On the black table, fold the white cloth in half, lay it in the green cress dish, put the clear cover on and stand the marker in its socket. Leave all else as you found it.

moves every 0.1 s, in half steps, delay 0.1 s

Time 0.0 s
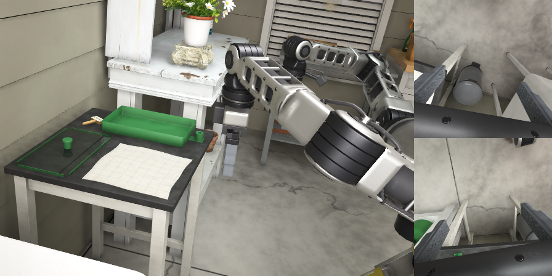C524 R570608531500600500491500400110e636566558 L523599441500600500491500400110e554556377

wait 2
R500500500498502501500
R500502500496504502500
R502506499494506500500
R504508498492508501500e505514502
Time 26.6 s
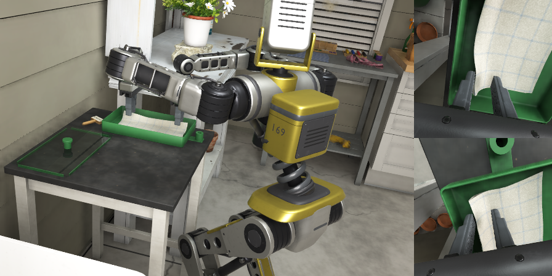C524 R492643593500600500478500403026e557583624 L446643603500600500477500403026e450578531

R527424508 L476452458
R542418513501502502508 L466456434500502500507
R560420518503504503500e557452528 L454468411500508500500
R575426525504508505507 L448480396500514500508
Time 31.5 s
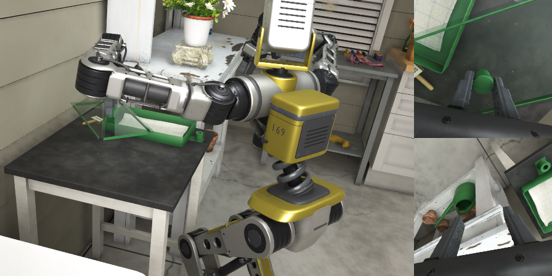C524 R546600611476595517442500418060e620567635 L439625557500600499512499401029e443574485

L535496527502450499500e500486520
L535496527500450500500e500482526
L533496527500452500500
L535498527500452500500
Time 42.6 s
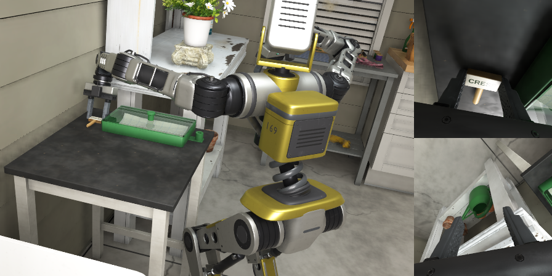C524 R561600613479595521429500429060e638567624 L416651595492595469597500477049e451586549

hold
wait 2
L500492500
L499482498
L499464498
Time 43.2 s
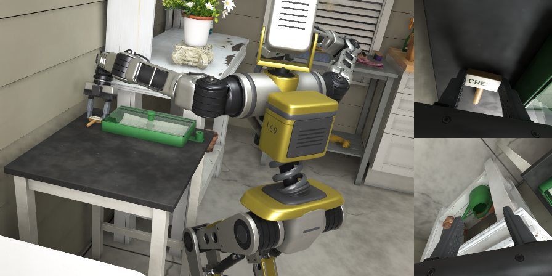C524 R561600613479595521429500429060e638567624 L416650595492595469597500477049e450585548

L501450497500502500500
L510436498503504497500
L520432496505506491500
L541436494512512482500
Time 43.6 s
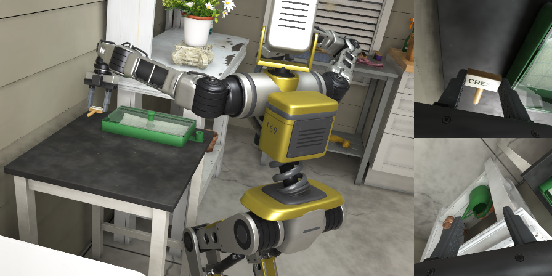C524 R561600613479595521429500429060e638567624 L419635595495596472596497473049e448578544

L562446492518520475500
L583454487525526468500
L599462487529530460500e472488418
L608464487532532456500
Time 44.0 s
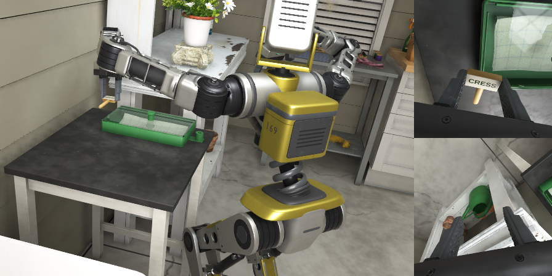C524 R561600613479595521429500429060e638568624 L434627592512598487588484456049e442573529

L610464488533534456500
L609464485533534456500
L609466485532534456500
L609470485531534455500
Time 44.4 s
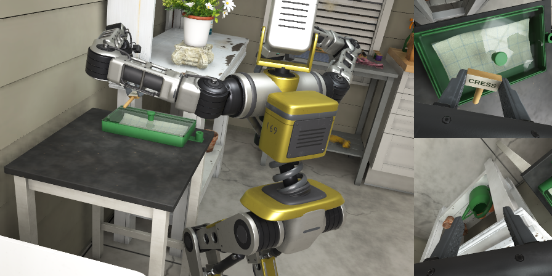C524 R561600613479595521429500429060e638568624 L457619589540591503567473431049e439576516

L608474483531534455500
L607482481533534456500
L609490480533534456500e497524471
L608498478532534456500
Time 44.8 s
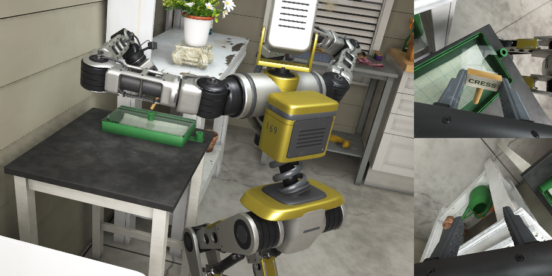C524 R561600613479595521429500429060e638568624 L480615585568573509538475411049e437581508

L606500479532534456500
L604502478532532456500
L599506478532530456500
L583514480526528463500
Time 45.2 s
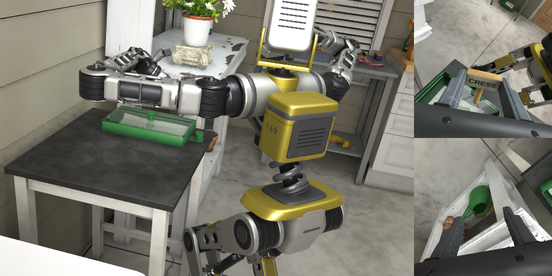C524 R561600613479595521429500429060e638568624 L502615580588547503510489401049e437589507

L565524484521522472500
L543532488514514481500
L524536494507506491500
L508530499503502497500
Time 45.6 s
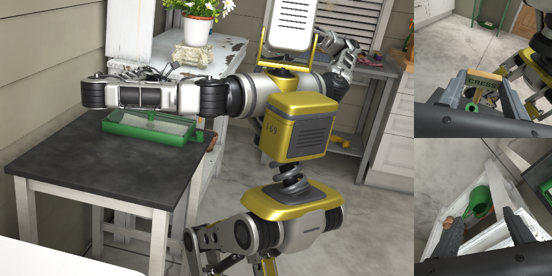C524 R561600613479595521429500429060e638568624 L512621577594533497497499400049e438595510

L502522499
L500512500
hold
hold
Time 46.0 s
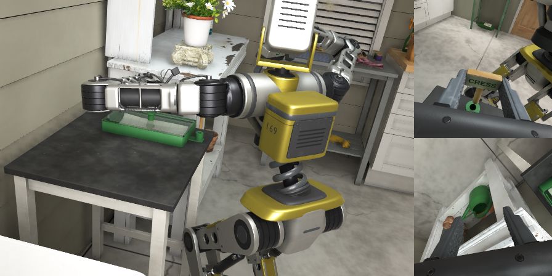C524 R561600613479595521429500429060e638568624 L512624577594533497497500400049e438596511

hold
L500500500
L500504500
L498508501
L498510501501500497500
L498510501
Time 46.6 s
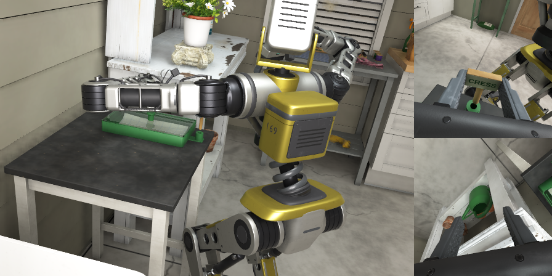C524 R561600613479595521429500429060e638568624 L512626577595532497497500400049e438597511

L500512500
L500512500
L500512500e500496506
L500510500
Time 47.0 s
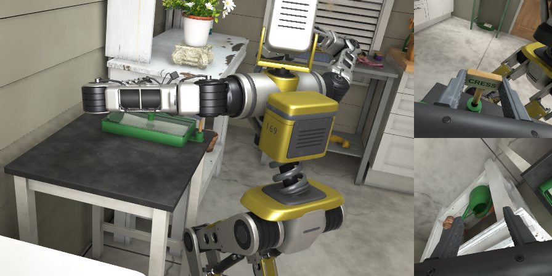C524 R561600613479595521429500429060e638568624 L512628577595532497497500400049e438597511

L500510500
L500512500
L500512500
L500510500
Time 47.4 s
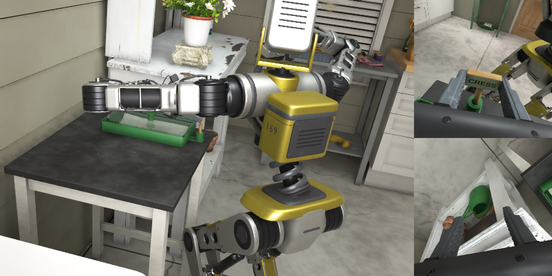C524 R561600613479595521429500429060e638568624 L512630577595532497497500400049e438598512

L500510500
L500512500
L500512500
L500510500
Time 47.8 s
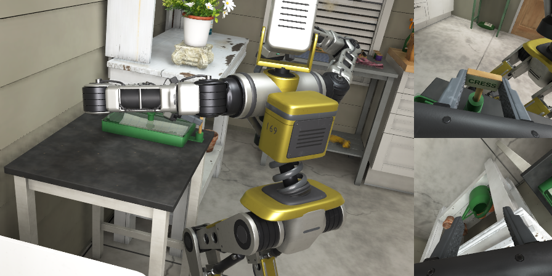C524 R561600613479595521429500429060e638568624 L512633577595532497497500400049e438599512

L500510500
L500510500
L500508500
L500506500
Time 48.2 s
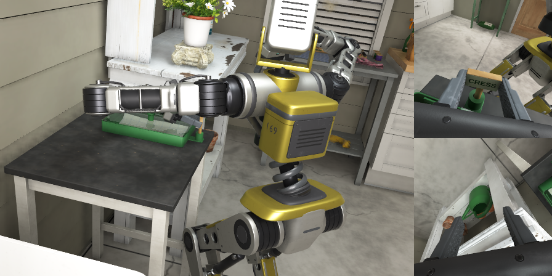C524 R561600613479595521429500429060e638568624 L512635577595532497497500400049e438600512

hold
hold
L500500500500500500507
hold
L500500500500500500526
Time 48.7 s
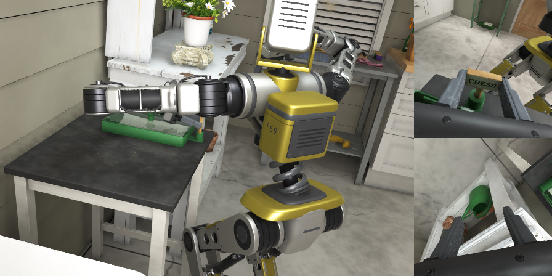C524 R561600613479595521429500429060e638568624 L512635577595532497497500400049e438600512

L498500501
L496498502
L489490500
L483482501500500500504
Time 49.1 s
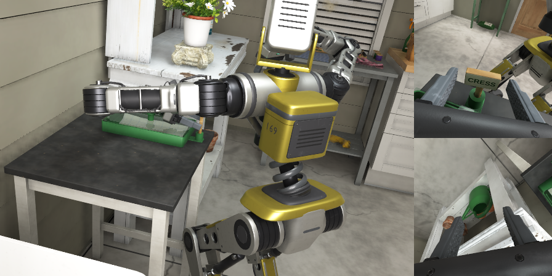C524 R561600613479595521429500429060e638568624 L511635577595532497497500400075e438599512

L476472499499500503500
L472462501500502506506
L472448501501502513500
L475436502500500522505
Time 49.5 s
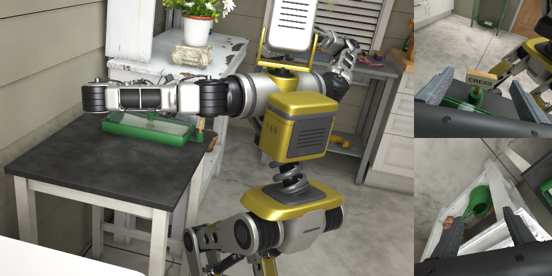C524 R561600613479595521429500429060e638568624 L506628578594535497496500400085e438595510

L481426501501500528500
L487420501501500534500
L491422499501500534500e500446506
L491430499500500530500e502446510
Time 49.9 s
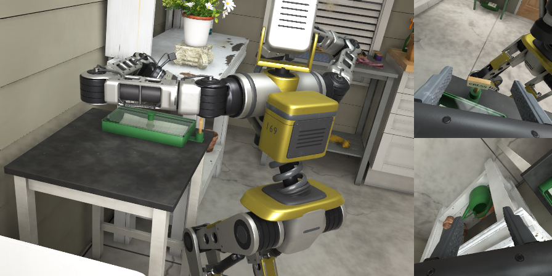C524 R561600613479595521429500429060e638568624 L502612578584554498497501400090e437585510

L494450500500500522500e503464512
L496468502499500513500
L498482501500500506500
hold
